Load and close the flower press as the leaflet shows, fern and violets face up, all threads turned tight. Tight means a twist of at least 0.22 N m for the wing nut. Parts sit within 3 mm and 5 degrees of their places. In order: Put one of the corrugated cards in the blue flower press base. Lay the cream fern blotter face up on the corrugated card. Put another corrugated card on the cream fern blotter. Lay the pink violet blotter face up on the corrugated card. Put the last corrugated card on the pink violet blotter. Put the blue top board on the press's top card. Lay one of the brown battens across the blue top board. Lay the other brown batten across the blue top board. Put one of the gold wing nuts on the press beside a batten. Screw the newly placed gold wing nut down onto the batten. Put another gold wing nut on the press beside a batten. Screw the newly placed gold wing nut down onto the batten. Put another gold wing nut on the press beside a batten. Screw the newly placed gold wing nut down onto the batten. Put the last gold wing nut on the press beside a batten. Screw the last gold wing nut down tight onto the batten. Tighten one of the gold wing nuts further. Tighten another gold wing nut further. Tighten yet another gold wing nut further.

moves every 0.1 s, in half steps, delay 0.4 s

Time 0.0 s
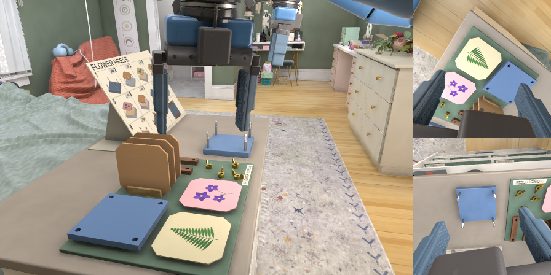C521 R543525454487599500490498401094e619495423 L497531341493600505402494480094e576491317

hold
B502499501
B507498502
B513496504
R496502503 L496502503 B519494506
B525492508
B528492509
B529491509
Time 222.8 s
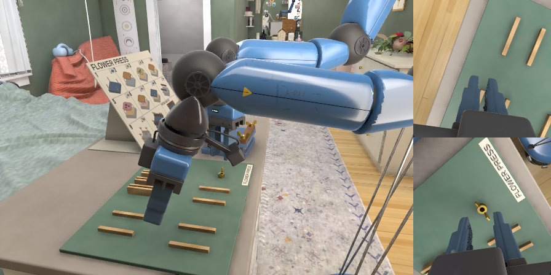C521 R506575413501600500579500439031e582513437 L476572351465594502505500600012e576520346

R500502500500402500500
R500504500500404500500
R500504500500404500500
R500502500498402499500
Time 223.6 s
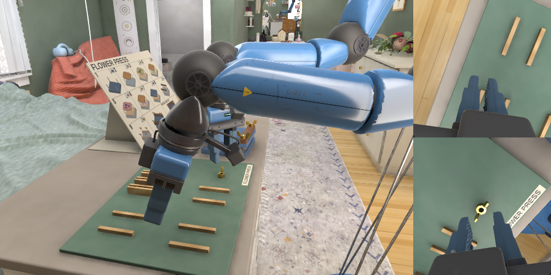C521 R506576413500600500577500564031e582513437 L476572351465594502505500600012e576520346

R502504501500402500500
R502504501500402500500
R500504500500404500500
R500502500500404500500
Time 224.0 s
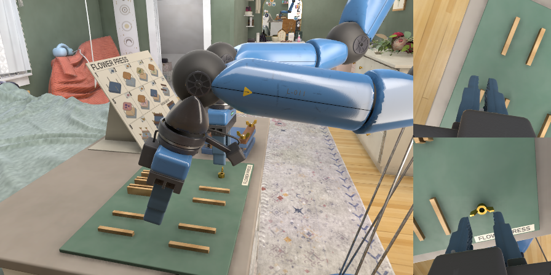C521 R506577413500600500513500599031e582512437 L476572351465594502505500600012e576520346

R500502500500402500500
R501502498500410500500
R501502498498424499500
R500502500498442499500
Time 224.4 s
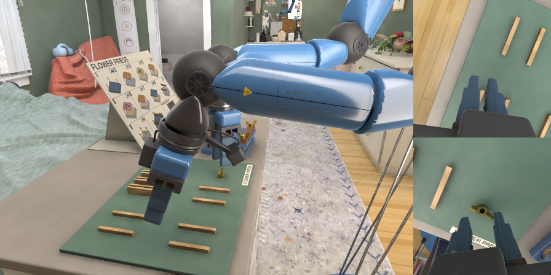C521 R506578414500600500442500581031e582512437 L476572351465594502505500600012e576520346

R499502502499458502500
R500500500499474502500
hold
hold
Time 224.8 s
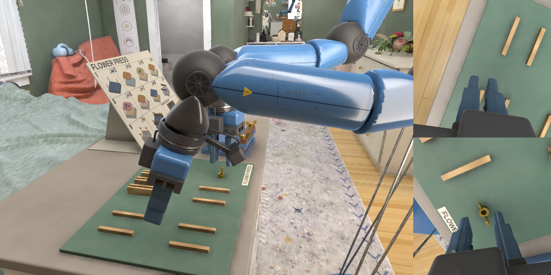C521 R506578413501600500406501535031e582512437 L476572351465594502505500600012e576520346

R500506500502502501500
R499514502
R499522502500504500500
R497528501500506500500
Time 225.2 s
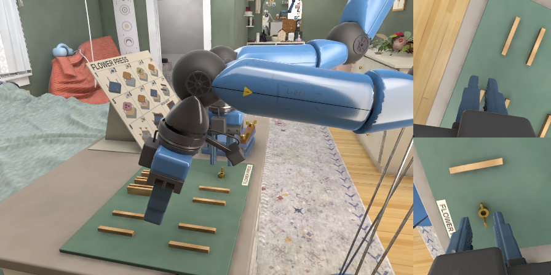C521 R506578413500600499403500524031e582513437 L476572351465594502505500600012e576520346

R500528500
R500524500500500500477
R500516500
R500510500
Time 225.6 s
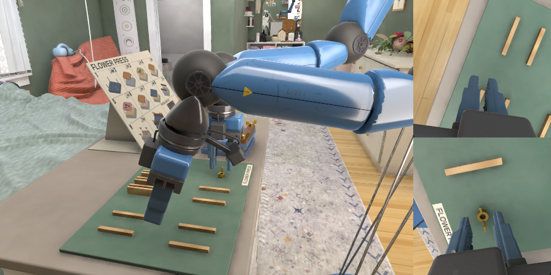C521 R506583414500600500404500527031e581512437 L476572351465594502505500600012e576520346

hold
hold
hold
hold
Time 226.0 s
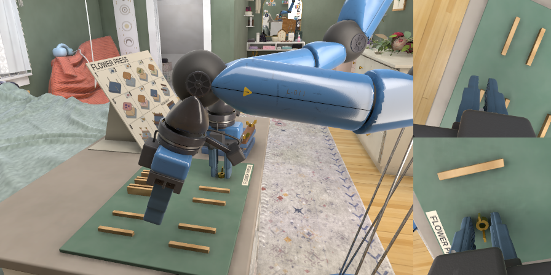C521 R506587414500600500404500527016e580511437 L476572351465594502505500600012e576520346

hold
R502494501 L510488523503508499489
R502484501 L520476547506516497500
R500470504501500503500 L528478571512516495500
R497458510499500506500 L531486591517514493500
R491450525497502514500 L534492599519514490500
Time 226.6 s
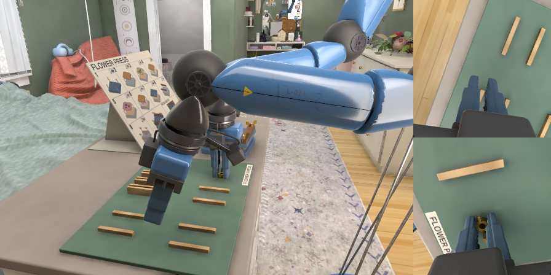C521 R506587414500600500404500527015e581512437 L477571353466594504508499600012e576520346

R485450542495502522500 L534496602522512489500
R482456560495502522500 L534500604524512488500
R479462575499502520500 L536502603528512485500
R478468585501502512500 L534502602529512484500
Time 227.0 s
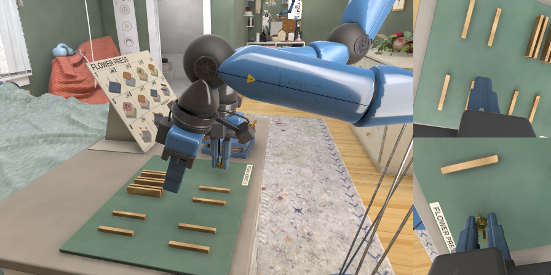C521 R505578416494600499404494528015e585514439 L483567372472594518519487597000e578521348

R481474592504504502500 L532502598530510482500
R483476588505504491500 L529504595532510483500
R487480581504502484500 L529504590532510483500
R491488565502502479500 L528502585530510482500
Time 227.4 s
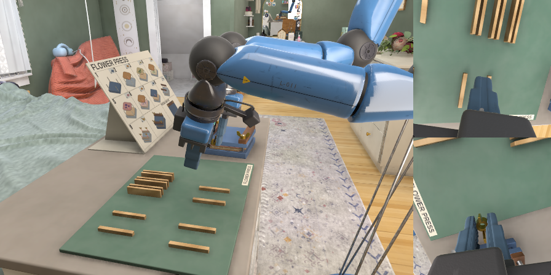C521 R501569432480598497406482529015e591517445 L491568394484591538525466591000e577520350

R496496550503502477500 L526502579530510482500
R498506533503502481500 L525502577530510482500
R501514516501502489500 L525502572530510482500
R502514505 L523502571530510482500
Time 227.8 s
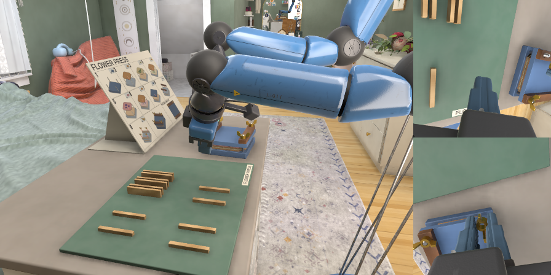C521 R498565450491600499405491531015e583514450 L498568415500581558525444579000e573519353

R500508500 L523500568530510482500
R500504500 L519500562528508485500
L518500552524508485500
L512500538517506489500
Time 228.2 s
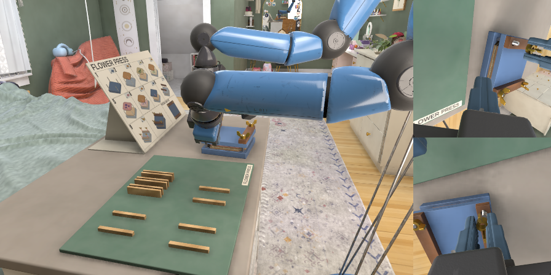C521 R497568455500600501405500532015e577511451 L504569431516565574521425562000e567517356

L506500523510502494500
L504500509
hold
hold
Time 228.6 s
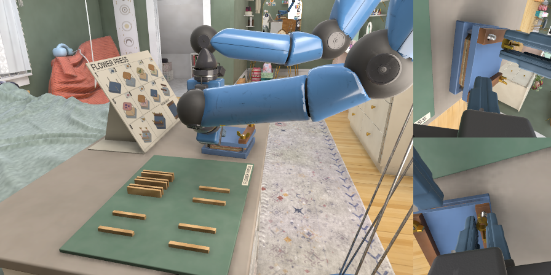C521 R497568455500600501405500532015e577511451 L508569443527549583516413547000e560514361

hold
hold
hold
L499500502
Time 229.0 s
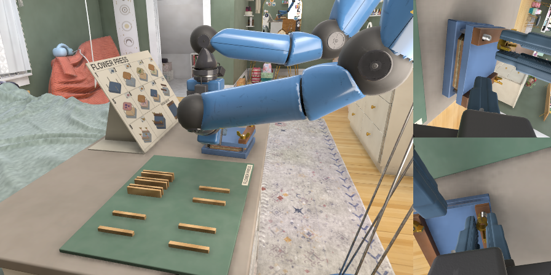C521 R497568455500600501405500532015e577511451 L508569444527548584515412545000e559514362

hold
L500500500
hold
hold
R500502500
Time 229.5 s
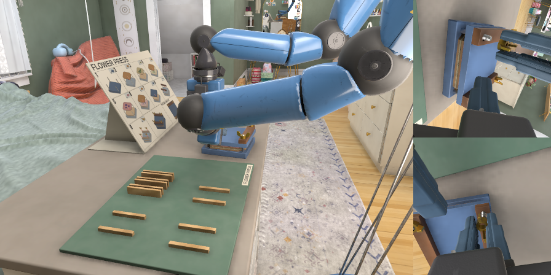C521 R497568455500600501405500532015e577511451 L508569444527548584515412545000e559514362

R500504500
R499508502
R499512502
R499514502498502499500
R499514502
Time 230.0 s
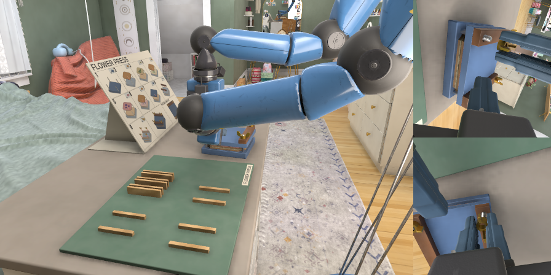C521 R497569455500600501405500532015e577511451 L508570444527548584515412545000e559513362

R499512502
R502510501
R502510501
R502512501
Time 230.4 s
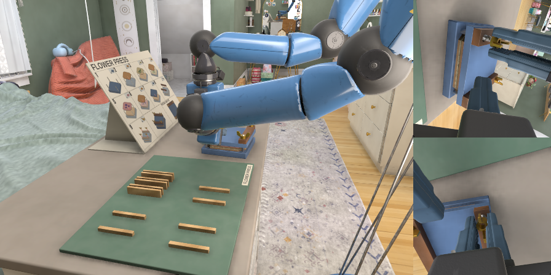C521 R497572455500600500406500533015e576510451 L508570444527548584515412545000e559513362

R502514501500500500500
hold
hold
R500504500
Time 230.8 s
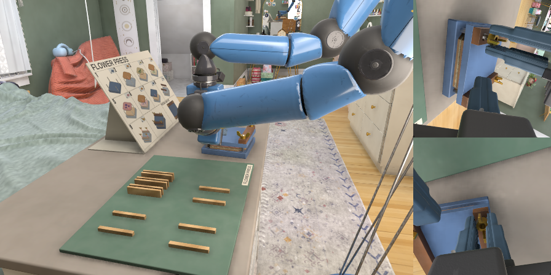C521 R497572455500600500406500533015e576510451 L508569444527548584515412545000e559513362

R500500500
hold
hold
hold
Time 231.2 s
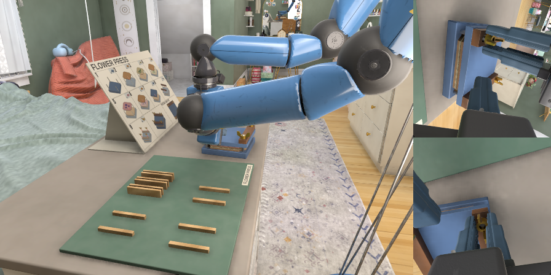C521 R497574455500600500406500533015e577511451 L508570444527548584515412545000e559514362

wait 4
R500500500500504500506
R500500500500526500500
R500502500500554500500
R500502500500578500500
R500502500500594500500
R500502500500600500500
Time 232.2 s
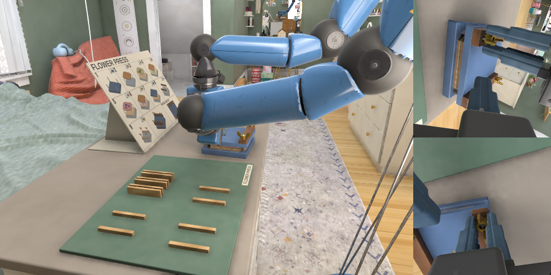C521 R497574455500600500407500537015e577511451 L508570444527548584515412545000e559513362

R500500500500600500500
R500500500500600500500
R500500500500602500500
R500500500500602500500
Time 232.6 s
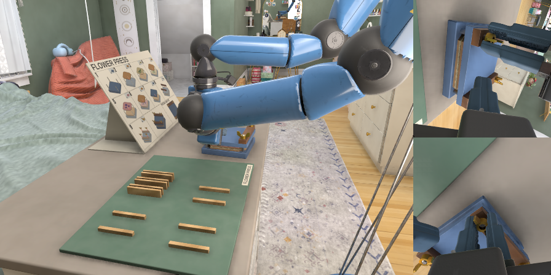C521 R497574455500600500446500584015e577511451 L508570444527548584515412545000e559513362

R500500500500602500500
R500500500500602500500
R500500500500600500500
R500500500500600500500
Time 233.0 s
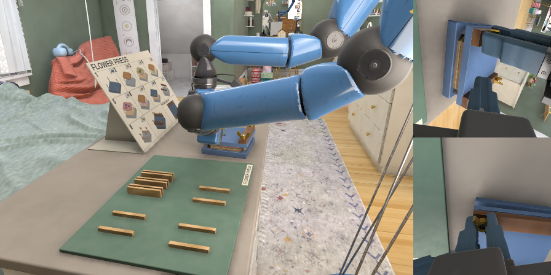C521 R497574455500600500521500598015e577510451 L508570444527548584515412545000e559513362

R500500500500600500500
R500500500500602500500
R500500500500602500500
R500500500500600500500
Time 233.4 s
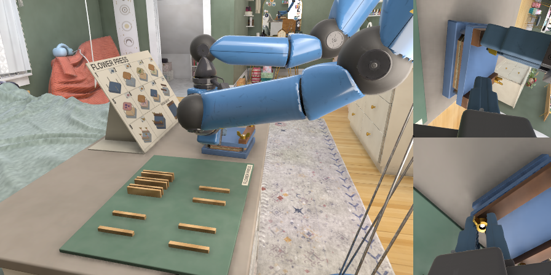C521 R497574455500600500583500555015e577510451 L508570444527548584515412545000e559513362

R500500500500600500500
R500500500500600500500
R500500500500598500500
R500500500500588500500
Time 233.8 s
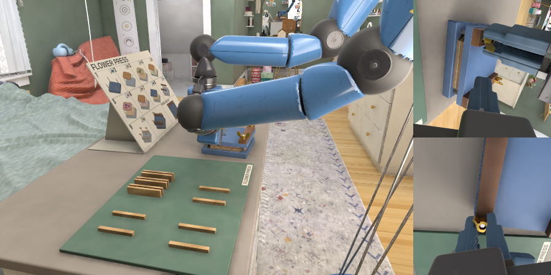C521 R497574456500600500598500480015e576510451 L508570444527548584515412545000e559513362

R500500500500572500500
R500500500500552500500
R500500500500534500531
R500500500500518500500
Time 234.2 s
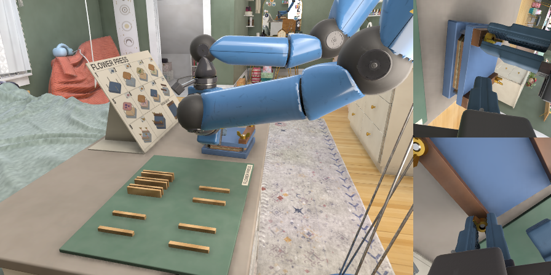C521 R497574455500600500558500419015e577510452 L508570444527548584515412545000e559513362

hold
hold
hold
R500498500
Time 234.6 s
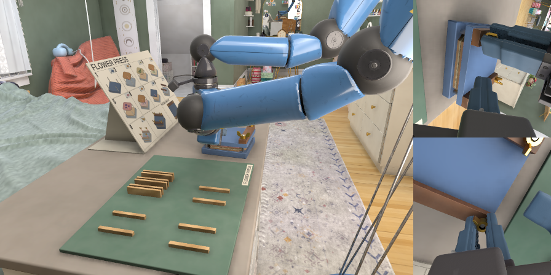C521 R497574455500600500526500404015e577510452 L508570444527548584515412545000e559513362

R500498500500496500500
R500498500500470500500
R500500500500442500500
R500500500500418500500
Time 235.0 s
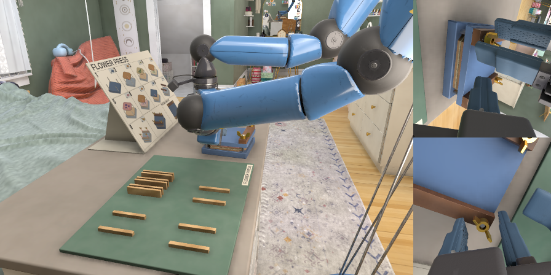C521 R497574456500600500525500403046e576510452 L508570444527548584515412545000e559513362

R500500500500400500500
R501500498500392500500
R501500498500392500500
R502498501500392500500
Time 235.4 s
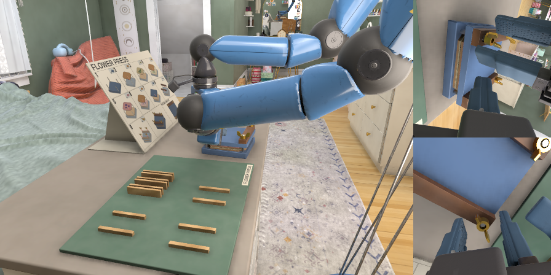C521 R497574456500600500554500416046e576510452 L508570444527548584515412545000e559513362

R502498501500392500500
R500500500500392500500
R500500500500392500500
R500500500500392500500
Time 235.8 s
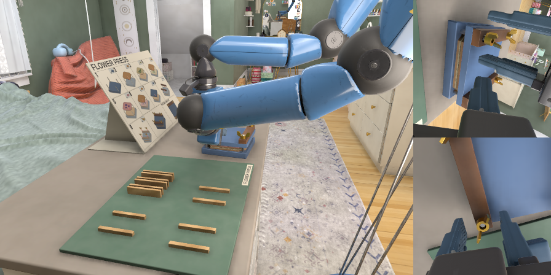C521 R497574455500600500598500482046e576510451 L508570444527548584515412545000e559513362

R500500500500392500500
R500500500498392499500
R502498501498392499500
R500498500500392500500
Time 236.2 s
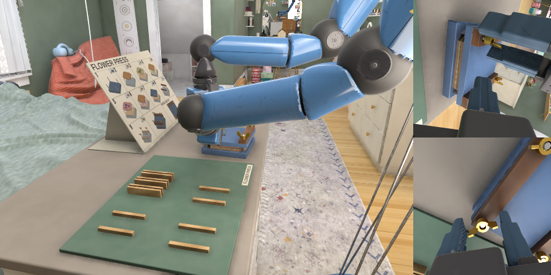C521 R497574456500600500580500561046e577511451 L508570444527548584515412545000e559513362

R501500498500392500500
R501500498500392500500
R500500500500392500500
R500500500500392500500
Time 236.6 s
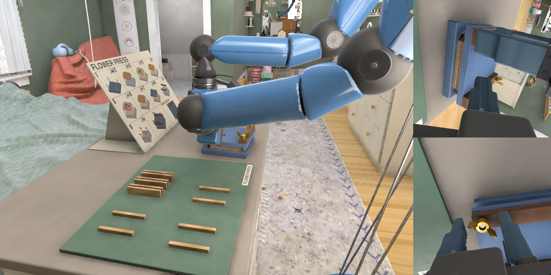C521 R497574456500600500508500600046e576510452 L508570444527548584515412545000e559513362

R500498500500392500500
R500498500500392500500
R500500500499392502500
R502500501499392502500
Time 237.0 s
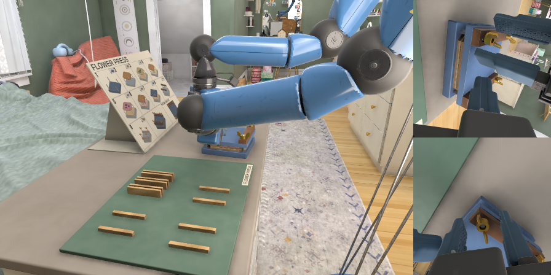C521 R497574455500600500432500573046e576510451 L508570444527548584515412545000e559513362

R502500501500392500500
R500500500500392500500
R500498500500394500500
R500498500500408500500
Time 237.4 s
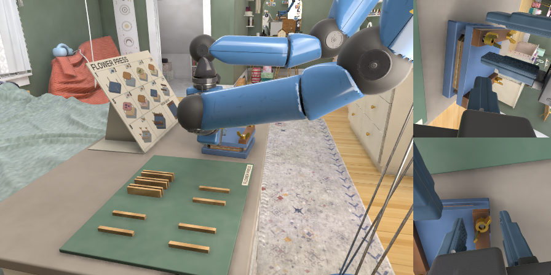C521 R497574455500600500400500499046e577511452 L508570444527548584515412545000e559513362

R500500500500424500500
R500500500500444500500
R500498500499462502500
R501498498499482502500
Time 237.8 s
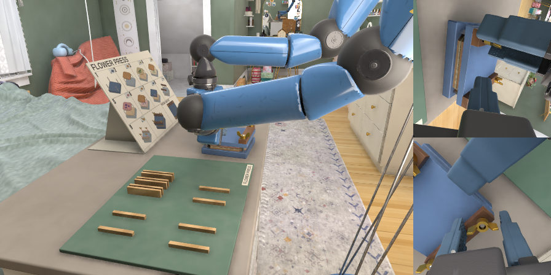C521 R497574456500600500432500427046e576510452 L508570444527548584515412545000e559513362

R503500499500496500500
hold
R500500500500500500465
hold
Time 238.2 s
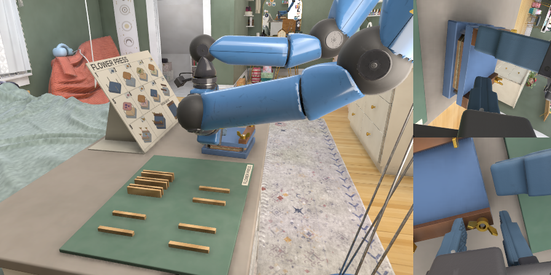C521 R497574456500600500465500406046e577511452 L508570444527548584515412545000e559513362

hold
hold
hold
hold
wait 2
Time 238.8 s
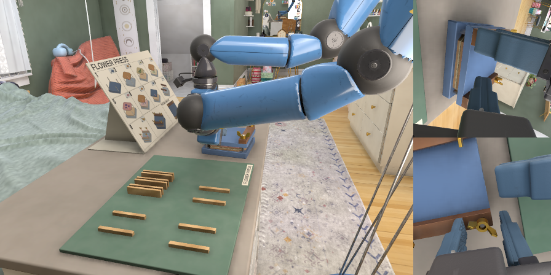C521 R497574455500600500465500406039e577511452 L508570444527548584515412545000e559513362

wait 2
R500500500500528500500
R500500500500560500500
R500500500501586498500
R501500503501602498500
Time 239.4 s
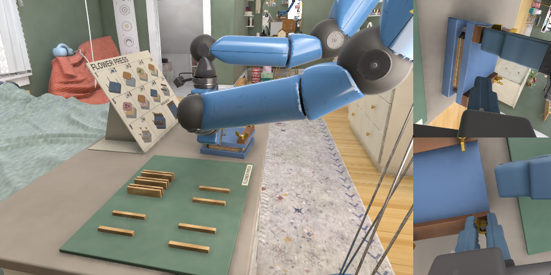C521 R497574455500600500465500406015e577511452 L508570444527548584515412545000e559513362

R501500503500606500500
R502500501500608500500
R504500502501608498500
R504500502501608498500
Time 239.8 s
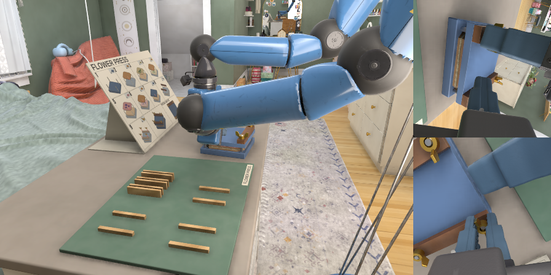C521 R497574455500600500424500435015e576510451 L508570444527548584515412545000e559513362

R503500499501608498500
R503500499501608498500
R503500499500608500500
R503500499500610500500
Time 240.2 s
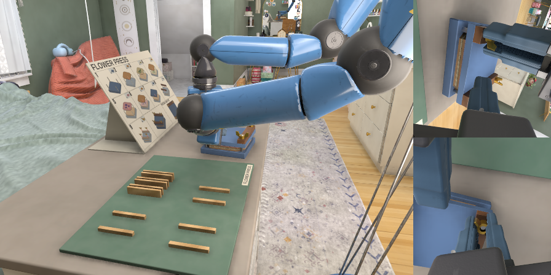C521 R497574456500600500401500512015e577511452 L508570444527548584515412545000e559513362

R503500499498608499500
R503500499498608499500
R501500498500608500500
R501500498500608500500
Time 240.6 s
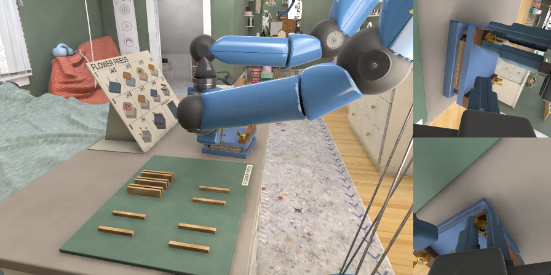C521 R497574456500600500443499582015e577511451 L508570444527548584515412545000e559513362

R502500496498610499500
R501500498498610499500
R499500497500608500500
R499500497499608502500
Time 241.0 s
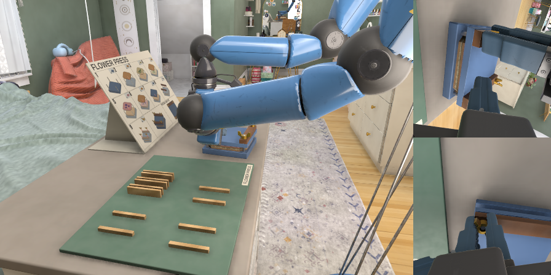C521 R497574456500600501522499598015e577510451 L508570444527548584515412545000e559513362

R499500497499608502500
R498500499500608500500
R496500498500608500500
R496500498501608503500
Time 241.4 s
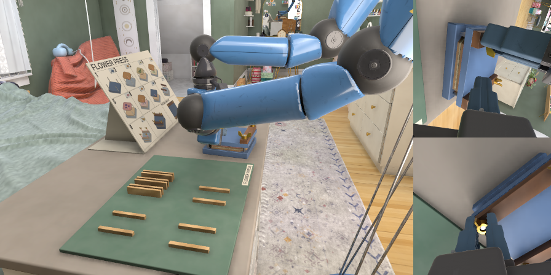C521 R497574456501600500587499549015e577510452 L508570444527548584515412545000e559513362

R496500498501608503500
R496500500502606501500
R497500501500594500500
R497500501500578500500
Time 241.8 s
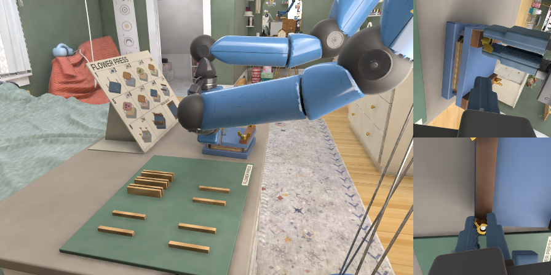C521 R497574456501600500595499468015e577510451 L508569444527548584515412545000e559513362

R497500501502556501500
R499500502502536501531
R499500502502520501500
hold
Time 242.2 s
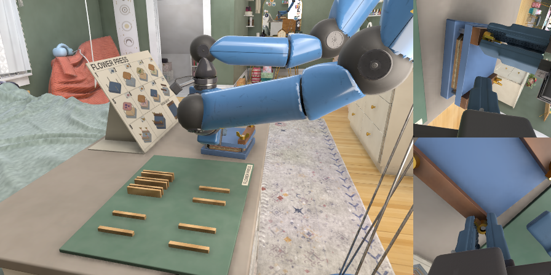C521 R497574455501600499548499412015e576510452 L508570444527548584515412545000e559513362

hold
hold
hold
hold
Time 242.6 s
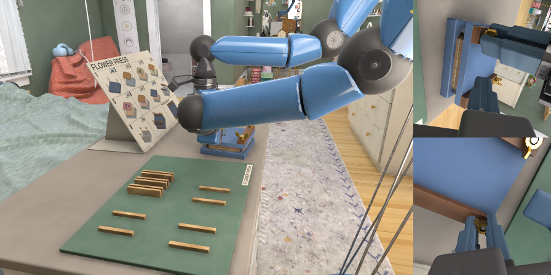C521 R497574455500600500525500403015e576510451 L508570444527548584515412545000e559513362

hold
R501498498500494500500
R501500498500470500500
R500500500500444500500
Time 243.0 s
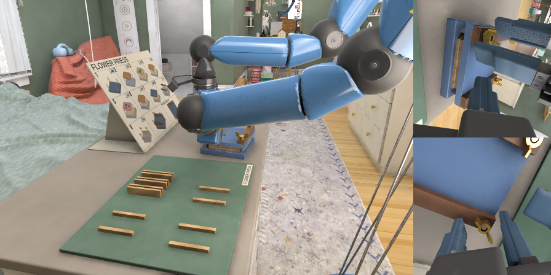C521 R497574456500600500525500403046e576510451 L508570444527548584515412545000e559513362

R502500501500418500500
R502498501498400499500
R500500500498394499500
R500500500500392500500
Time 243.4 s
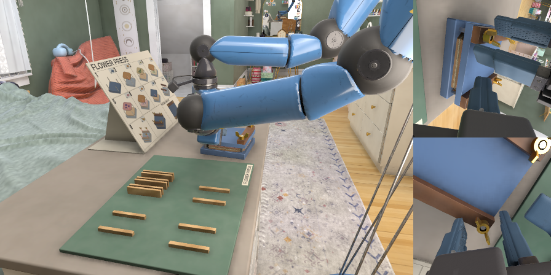C521 R497574455500600500546500411046e576510451 L508570444527548584515412545000e559513362

R500500500500392500500
R500498500500392500500
R500498500500392500500
R501500498500392500500
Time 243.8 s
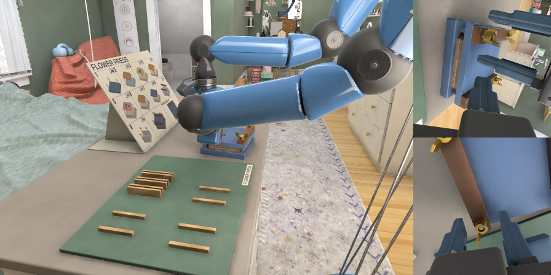C521 R497574456500600500596500471046e576510451 L508570444527548584515412545000e559513362

R501500498500392500500
R500500500500392500500
R502500501500390500500
R502500501500392500500
